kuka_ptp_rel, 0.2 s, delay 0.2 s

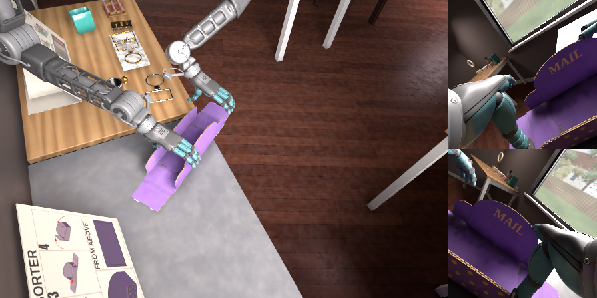R joints -4 13 -37 89 2 -30 7, 428 -15 825, 17 11 -98, 83 53 20, 96, tips 15 -37 106, 21 130 107, 4 130 108, -13 131 105. L joints 17 40 -86 109 -22 -90 119, 314 177 845, 15 8 -99, -84 -51 -17, 96, tips 15 36 106, 21 -130 107, 4 -131 108, -13 -131 104. Torso joints 545. Base. Camera 924 -209 1607, -46 36 -81, 53 84 7

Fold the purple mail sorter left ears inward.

R: PTP_REL {A1 0.02, A2 0.02, A3 0.00, A4 0.10, A5 0.02, A6 -0.09, A7 0.00}
L: PTP_REL {A1 0.36, A2 -1.74, A3 -1.36, A4 -4.52, A5 -0.16, A6 2.07, A7 2.18}
